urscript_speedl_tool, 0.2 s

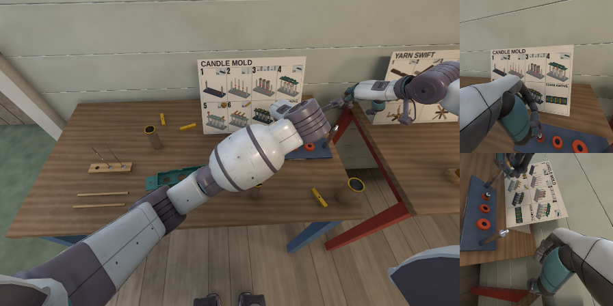R 483 519 570, 31 88 35, -75 0 66, 45, tips 21 25 153, 30 90 155, 6 91 154. L 205 535 495, 33 91 25, 55 4 -84, 0, tips 25 -48 132, 27 -68 135, 9 -55 79. Base. Head -3 55. Camera 694, 0 82 57, 100 0 0

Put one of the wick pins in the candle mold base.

speedl(in_tool([0.000, 0.000, 0.000, 0.00, 0.00, 0.00]), a=5) # right
rq_move(159) # right
set_thumb([0.000, 0.000, 0.000]) # right
set_index([0.000, 0.000, 0.000]) # right
set_middle([0.000, 0.000, 0.000]) # right
speedl(in_tool([-0.014, 0.001, 0.032, 0.00, 0.00, 0.00]), a=5) # left
rq_move(255) # left
set_thumb([0.000, 0.000, 0.000]) # left
set_index([0.000, 0.000, 0.000]) # left
set_middle([0.000, 0.000, 0.000]) # left
set_base([0.000, 0.000, 0.00])
set_head([0.00, 0.00])
